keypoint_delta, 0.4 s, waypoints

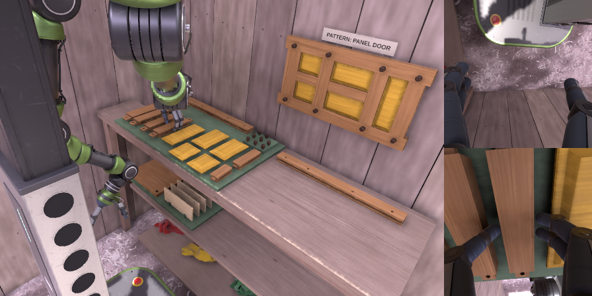R -192 687 1237, 2 100 -2, 73 -3 -69, 48, tips 0 -33 145, 12 32 147, -12 32 147. L -415 956 903, -12 98 -12, -69 -17 -70, 126, tips 0 75 145, 12 -74 147, -12 -74 147. Base. Camera 1574, 3 54 84, 100 -5 0

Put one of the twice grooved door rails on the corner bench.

R500506500504499497497499503t500502500i500498500m500498500 L500500500 B500500500
